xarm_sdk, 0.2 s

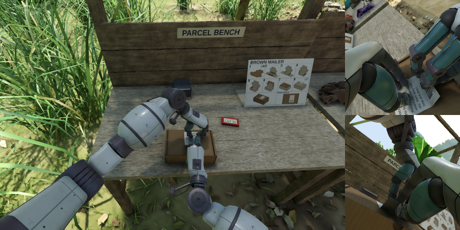R 557 -95 110, 86 -8 -51, 50 -5 86, 0, tips 21 45 153, 29 63 154, 6 66 153. L 619 -112 99, 0 3 -100, 2 100 3, 16, tips 21 -39 153, 30 -74 154, 6 -76 154. Base. Head 0 46. Camera 112 0 766, 70 0 -72, 0 -100 0
right.set_servo_cartesian([556.6, -95.2, 110.4, 120.4, 0.1, 84.5])
right.set_gripper_position(0)
right.move_thumb(21.2, 45.0, 153.3)
right.move_index(29.5, 62.9, 153.6)
right.move_middle(5.8, 66.2, 153.3)
left.set_servo_cartesian([619.3, -112.0, 98.7, 178.5, 0.1, 178.9])
left.set_gripper_position(111)
left.move_thumb(21.5, -39.2, 153.1)
left.move_index(29.8, -73.9, 153.9)
left.move_middle(5.8, -76.4, 154.0)
base.move(0.0, 0.0, 0.0)
head.move(0.0, 45.8)

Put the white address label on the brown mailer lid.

right.set_servo_cartesian([558.7, -95.2, 116.5, 120.2, 0.0, 84.6])
right.move_thumb(21.2, 45.0, 152.3)
right.move_index(29.5, 64.9, 153.6)
right.move_middle(5.8, 68.2, 153.3)
left.set_servo_cartesian([619.3, -109.6, 84.7, 177.7, 0.0, 179.1])
left.set_gripper_position(164)
left.move_thumb(20.6, -38.5, 153.2)
left.move_index(29.8, -85.1, 156.8)
left.move_middle(5.9, -77.7, 155.8)
base.move(0.1, 0.0, 0.0)
head.move(-0.1, 45.8)
